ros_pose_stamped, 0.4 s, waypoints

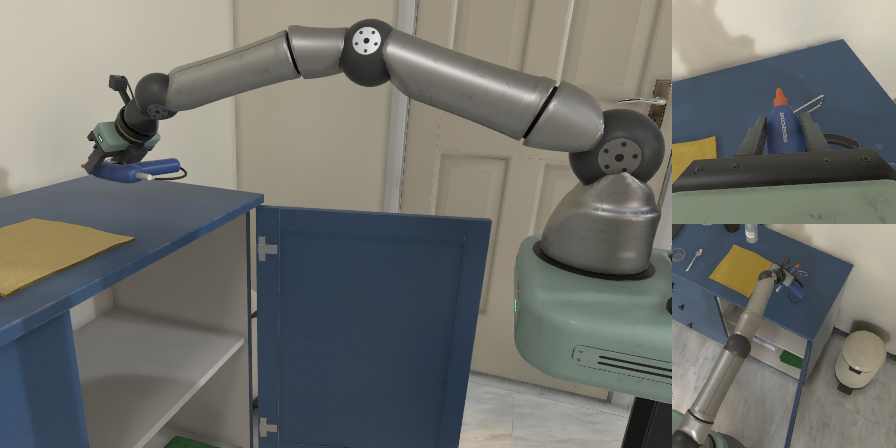R 918 23 883, 76 -16 -64, -21 -98 -1, 43. Base. Camera 192 777 1099, 29 -90 -32, -95 -32 4
pose: {position: {x: 0.9179, y: 0.0230, z: 0.8831}, orientation: {x: 0.899, y: -0.098, z: 0.425, w: 0.043}}
gripper: {position: 0.0430}
base: {forward: 0.0000, left: 0.0000, turn_left: 0.000}

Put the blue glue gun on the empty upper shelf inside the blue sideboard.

pose: {position: {x: 0.7594, y: 0.0483, z: 0.8853}, orientation: {x: 0.900, y: -0.095, z: 0.424, w: 0.045}}
gripper: {position: 0.0364}
base: {forward: -0.0002, left: 0.0000, turn_left: 0.000}
